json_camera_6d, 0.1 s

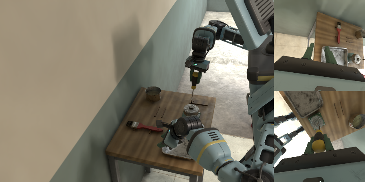R 309 -59 1461, -1 82 57, -84 -32 44, 29. L 108 214 1176, -39 42 82, 42 -71 56, 37. Base. Camera 1053, -7 -82 -57
{"right": {"position": [0.309, -0.059, 1.461], "rotation": [-0.544, 0.479, -0.690, -0.839, -0.318, 0.441], "gripper": 0.029}, "left": {"position": [0.108, 0.214, 1.176], "rotation": [-0.815, -0.570, -0.102, 0.425, -0.708, 0.565], "gripper": 0.037}, "base": [0.000, 0.000, 0.000]}

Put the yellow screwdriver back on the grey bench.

{"right": {"position": [0.311, -0.053, 1.458], "rotation": [-0.295, 0.491, -0.820, -0.950, -0.239, 0.198], "gripper": 0.001}, "left": {"position": [0.120, 0.186, 1.192], "rotation": [-0.928, -0.322, -0.185, 0.175, -0.819, 0.547], "gripper": 0.040}, "base": [0.000, 0.000, 0.000]}
